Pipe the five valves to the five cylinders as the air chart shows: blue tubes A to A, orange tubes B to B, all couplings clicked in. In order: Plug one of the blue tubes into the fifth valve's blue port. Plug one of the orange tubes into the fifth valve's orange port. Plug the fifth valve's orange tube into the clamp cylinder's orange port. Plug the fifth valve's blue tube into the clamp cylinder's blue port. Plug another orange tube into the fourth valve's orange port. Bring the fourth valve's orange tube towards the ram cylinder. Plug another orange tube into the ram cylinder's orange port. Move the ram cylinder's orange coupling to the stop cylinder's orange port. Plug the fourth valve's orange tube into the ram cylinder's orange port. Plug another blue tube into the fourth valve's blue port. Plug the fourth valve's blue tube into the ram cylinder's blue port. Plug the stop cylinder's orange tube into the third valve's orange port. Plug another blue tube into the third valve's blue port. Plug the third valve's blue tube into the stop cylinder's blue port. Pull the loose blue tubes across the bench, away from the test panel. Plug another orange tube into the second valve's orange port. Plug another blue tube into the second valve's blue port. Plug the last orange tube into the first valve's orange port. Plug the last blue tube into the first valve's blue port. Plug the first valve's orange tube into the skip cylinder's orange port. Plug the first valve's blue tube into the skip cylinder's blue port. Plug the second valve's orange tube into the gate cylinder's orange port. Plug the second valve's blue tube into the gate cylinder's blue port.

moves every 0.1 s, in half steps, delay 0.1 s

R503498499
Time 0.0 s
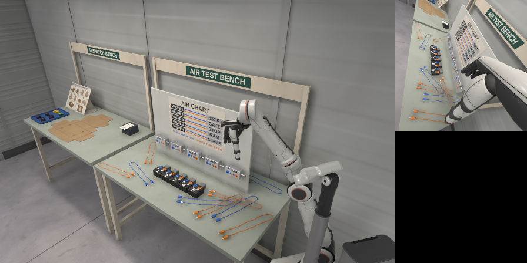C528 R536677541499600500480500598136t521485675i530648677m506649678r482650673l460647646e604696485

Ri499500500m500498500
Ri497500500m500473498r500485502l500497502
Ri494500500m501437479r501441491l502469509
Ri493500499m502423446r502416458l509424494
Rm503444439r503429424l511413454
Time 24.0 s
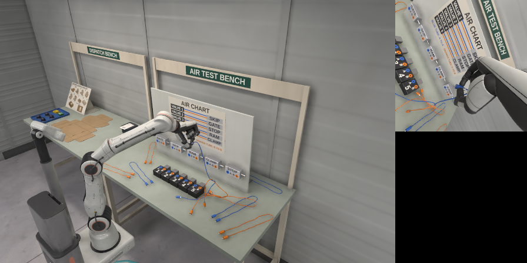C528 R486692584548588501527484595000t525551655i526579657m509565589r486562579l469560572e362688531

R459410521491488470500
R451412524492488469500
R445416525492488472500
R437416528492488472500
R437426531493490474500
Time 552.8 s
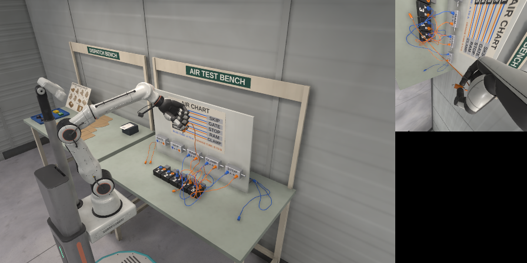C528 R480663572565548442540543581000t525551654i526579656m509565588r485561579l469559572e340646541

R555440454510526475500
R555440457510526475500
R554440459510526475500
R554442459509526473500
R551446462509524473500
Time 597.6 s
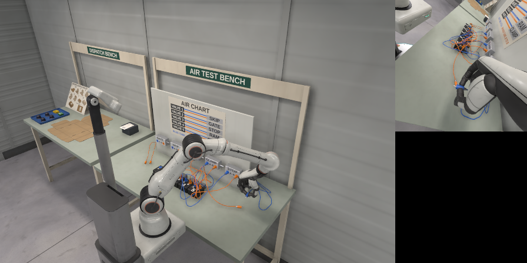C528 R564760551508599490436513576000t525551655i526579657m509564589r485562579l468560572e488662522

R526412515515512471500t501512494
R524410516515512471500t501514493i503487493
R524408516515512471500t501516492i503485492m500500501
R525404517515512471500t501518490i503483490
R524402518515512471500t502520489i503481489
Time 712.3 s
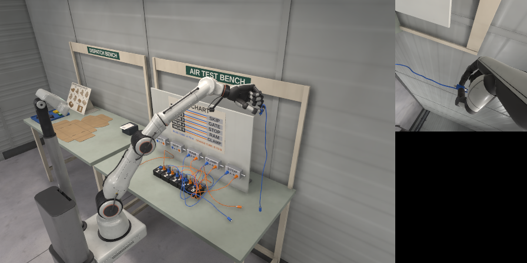C528 R573633552570538439566500575000t522552654i528580657m509564589r485560580l469559572e428660530

hold
hold
hold
hold
hold
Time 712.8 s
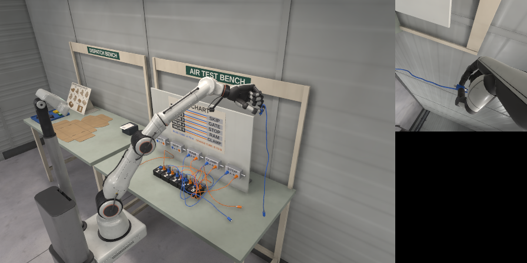C528 R573633552570538439566500575000t522552654i528580657m509564589r485560580l469559572e428660530

hold
hold
hold
hold
hold
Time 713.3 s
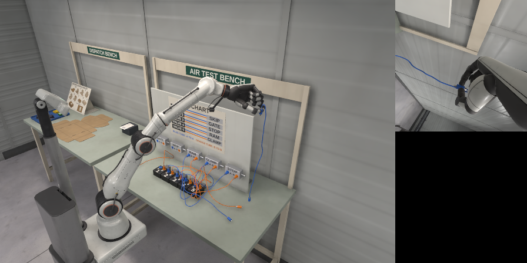C528 R573633552570538439566500575000t522552654i528580657m509564589r485560580l469559572e428660530

hold
hold
hold
hold
hold
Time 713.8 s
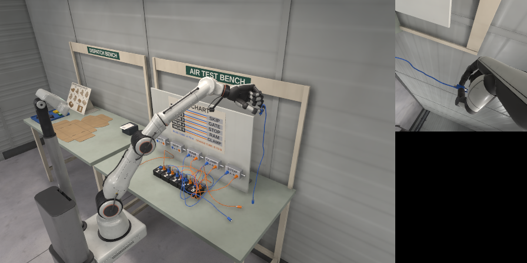C528 R573633552570538439566500575000t522552654i528580657m509564589r485560580l469559572e428660530

hold
hold
hold
hold
hold
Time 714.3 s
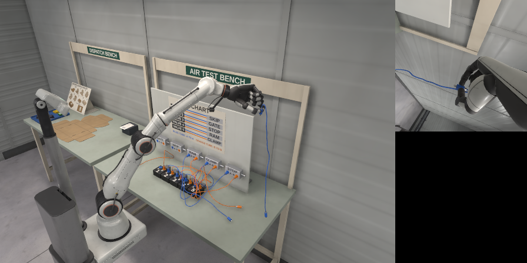C528 R573633552570538439566500575000t522552654i528580657m509564589r485560580l469559572e428660530

hold
hold
hold
hold
hold
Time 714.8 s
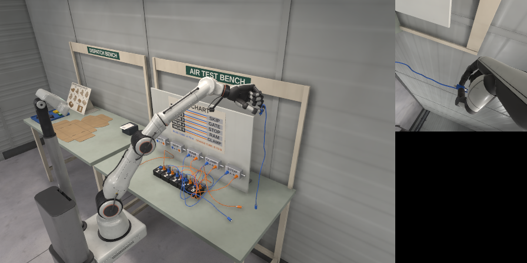C528 R573633552570538439566500575000t522552654i528580657m509564589r485560580l469559572e428660530

hold
hold
hold
hold
hold
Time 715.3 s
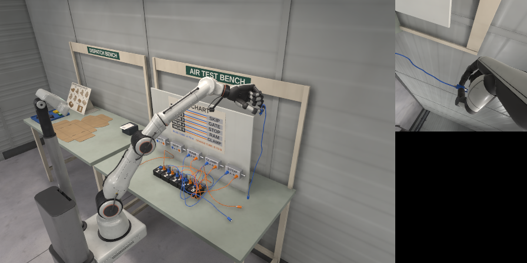C528 R573633552570538439566500575000t522552654i528580657m509564589r485560580l469559572e428660530

hold
hold
hold
hold
hold
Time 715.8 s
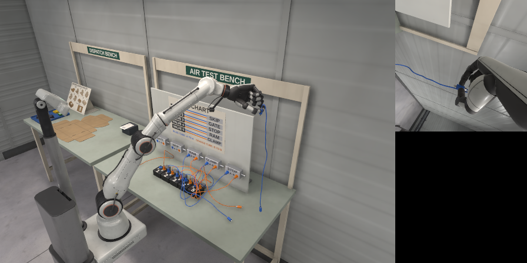C528 R573633552570538439566500575000t522552654i528580657m509564589r485560580l469559572e428660530

hold
hold
hold
hold
hold
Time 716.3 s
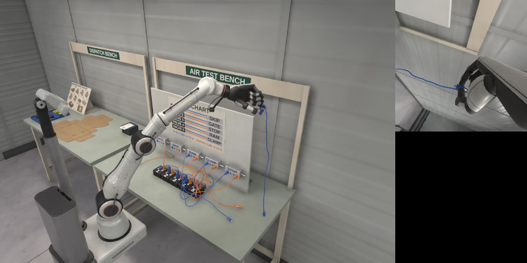C528 R573633552570538439566500575000t522552654i528580657m509564589r485560580l469559572e428660530

hold
hold
hold
hold
hold
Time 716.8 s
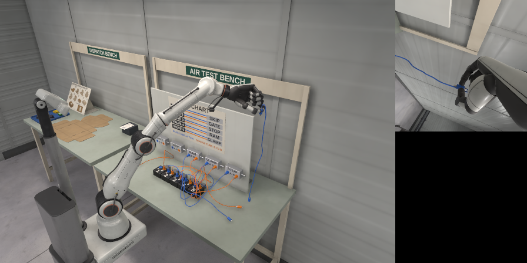C528 R573633552570538439566500575000t522552654i528580657m509564589r485560580l469559572e428660530

hold
hold
hold
hold
hold
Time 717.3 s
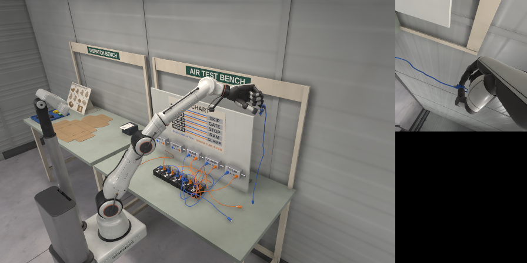C528 R573633552570538439566500575000t522552654i528580657m509564589r485560580l469559572e428660530

hold
hold
hold
hold
hold
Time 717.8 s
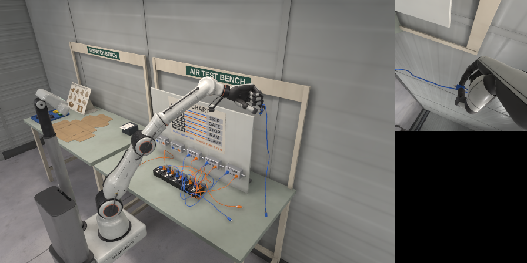C528 R573633552570538439566500575000t522552654i528580657m509564589r485560580l469559572e428660530

hold
hold
hold
hold
hold
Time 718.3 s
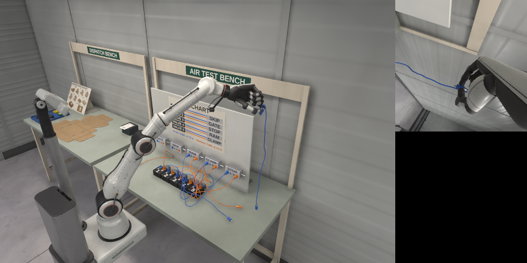C528 R573633552570538439566500575000t522552654i528580657m509564589r485560580l469559572e428660530

hold
hold
hold
hold
hold
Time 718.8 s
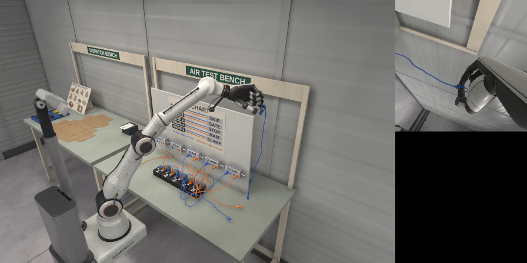C528 R573633552570538439566500575000t522552654i528580657m509564589r485560580l469559572e428660530

hold
hold
hold
hold
hold
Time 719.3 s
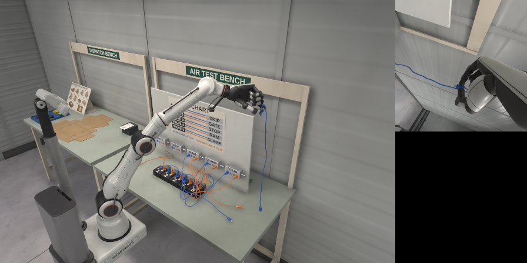C528 R573633552570538439566500575000t522552654i528580657m509564589r485560580l469559572e428660530

hold
hold
hold
hold
hold
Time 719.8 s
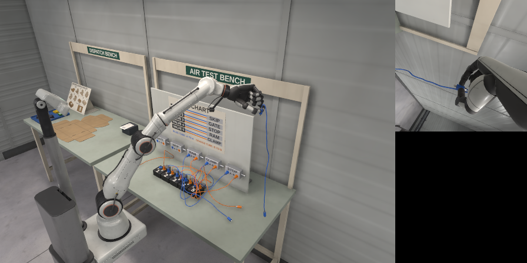C528 R573633552570538439566500575000t522552654i528580657m509564589r485560580l469559572e428660530

hold
hold
hold
hold
hold
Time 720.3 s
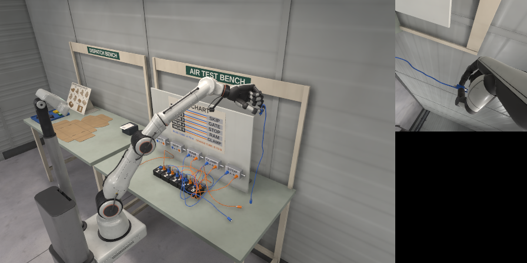C528 R573633552570538439566500575000t522552654i528580657m509564589r485560580l469559572e428660530

hold
hold
hold
hold
hold
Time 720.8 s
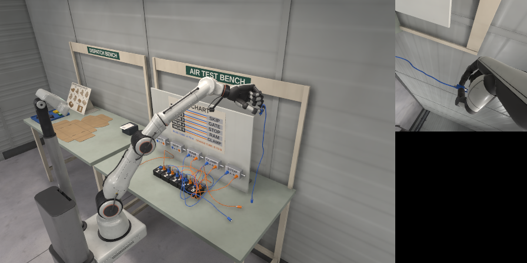C528 R573633552570538439566500575000t522552654i528580657m509564589r485560580l469559572e428660530

hold
hold
hold
hold
hold
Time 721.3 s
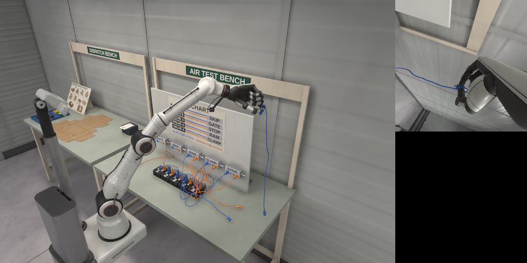C528 R573633552570538439566500575000t522552654i528580657m509564589r485560580l469559572e428660530

hold
hold
hold
hold
hold
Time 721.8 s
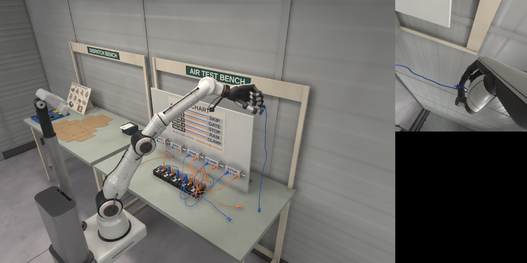C528 R573633552570538439566500575000t522552654i528580657m509564589r485560580l469559572e428660530

hold
hold
hold
hold
hold
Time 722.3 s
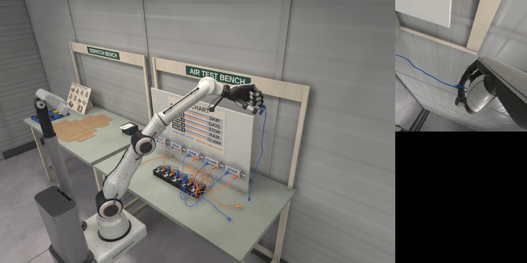C528 R573633552570538439566500575000t522552654i528580657m509564589r485560580l469559572e428660530

hold
hold
hold
hold
hold
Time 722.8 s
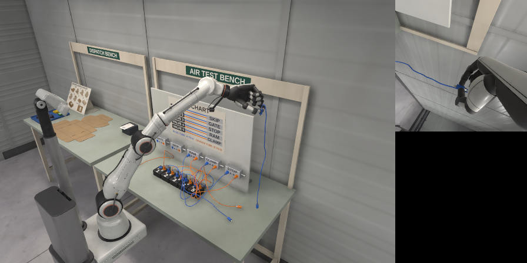C528 R573633552570538439566500575000t522552654i528580657m509564589r485560580l469559572e428660530

hold
hold
hold
hold
hold
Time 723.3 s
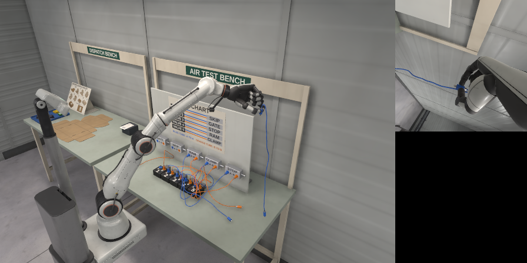C528 R573633552570538439566500575000t522552654i528580657m509564589r485560580l469559572e428660530

hold
hold
hold
hold
hold
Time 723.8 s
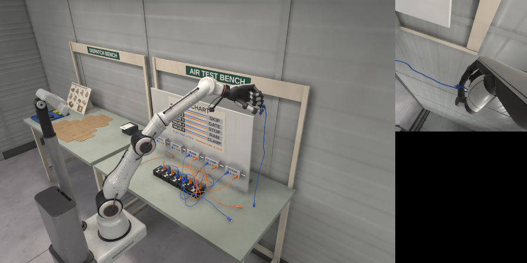C528 R573633552570538439566500575000t522552654i528580657m509564589r485560580l469559572e428660530

hold
hold
hold
hold
hold
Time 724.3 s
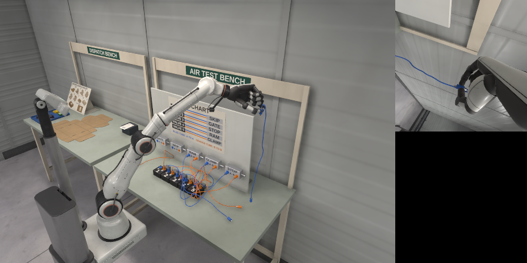C528 R573633552570538439566500575000t522552654i528580657m509564589r485560580l469559572e428660530

hold
hold
hold
hold
hold
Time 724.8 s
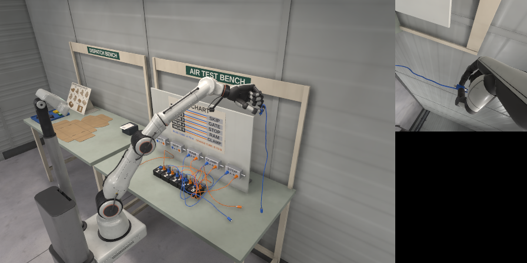C528 R573633552570538439566500575000t522552654i528580657m509564589r485560580l469559572e428660530

hold
hold
hold
hold
hold
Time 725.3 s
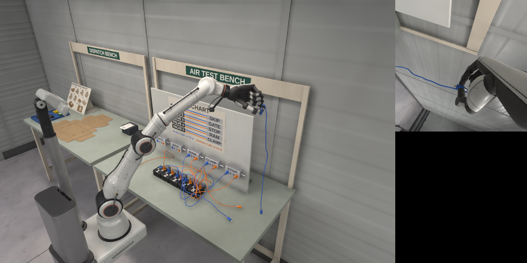C528 R573633552570538439566500575000t522552654i528580657m509564589r485560580l469559572e428660530

hold
hold
hold
hold
hold
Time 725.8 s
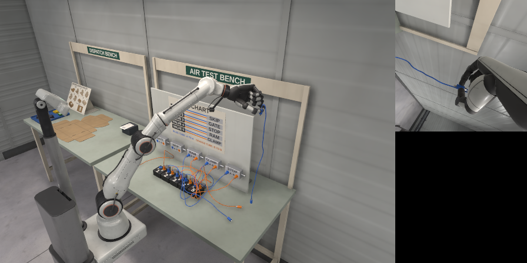C528 R573633552570538439566500575000t522552654i528580657m509564589r485560580l469559572e428660530

hold
hold
hold
hold
hold
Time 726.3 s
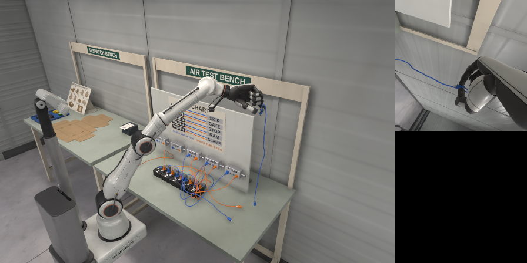C528 R573633552570538439566500575000t522552654i528580657m509564589r485560580l469559572e428660530

hold
hold
hold
hold
hold
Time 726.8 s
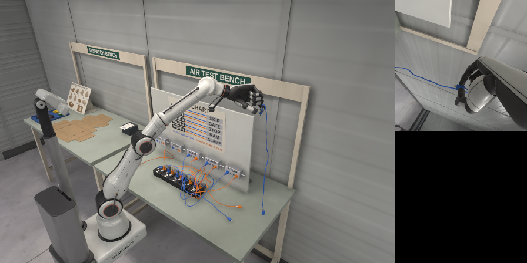C528 R573633552570538439566500575000t522552654i528580657m509564589r485560580l469559572e428660530

hold
hold
hold
hold
hold
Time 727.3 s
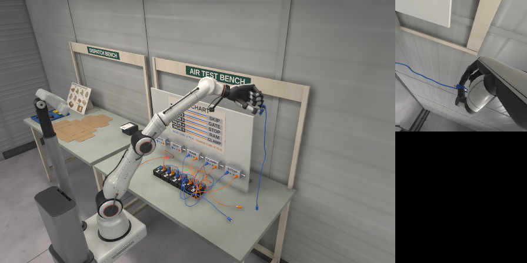C528 R573633552570538439566500575000t522552654i528580657m509564589r485560580l469559572e428660530

hold
hold
hold
hold
hold
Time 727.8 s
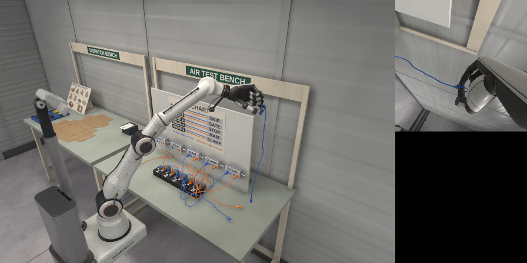C528 R573633552570538439566500575000t522552654i528580657m509564589r485560580l469559572e428660530

hold
hold
hold
hold
hold
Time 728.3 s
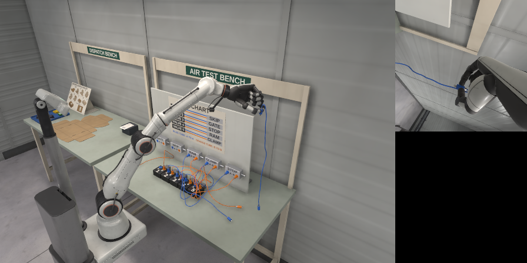C528 R573633552570538439566500575000t522552654i528580657m509564589r485560580l469559572e428660530

hold
hold
hold
hold
hold
